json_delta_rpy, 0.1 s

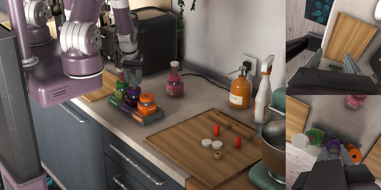R 412 55 150, 17 12 -98, 57 -82 0, 44. L 323 381 179, -1 -1 -100, 99 16 -1, 69. Base. Camera -495 -1311 914, 51 73 -46, 81 -59 -5

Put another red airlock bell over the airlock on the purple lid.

{"right": {"position": {"x": -0.8, "y": -0.1, "z": 13.9}}}
